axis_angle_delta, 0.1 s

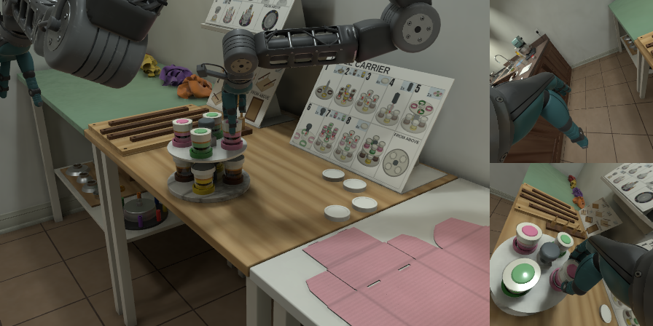R 342 -202 162, 0 0 -100, 57 -82 0, 40, tips 15 18 124, 24 73 125, 6 74 125, -10 43 56. L 632 148 282, 0 0 -100, -100 0 0, 96, tips 15 12 123, 21 -106 124, 4 -106 125, -13 -107 122. Base. Camera -246 750 551, 46 -79 -40, -87 -50 -1

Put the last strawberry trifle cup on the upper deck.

right position: 0.0 0.0 -0.6; rotation: 0.43 -0.74 0.51 0.1; gripper: 2.5; thumb: 0.2 2.1 -0.4; index: -0.1 -1.0 -0.2; middle: 0.0 -1.0 -0.3; ring: 0.0 0.0 0.0
left position: 0.0 0.0 0.0
base: 0.0 0.0 0.0
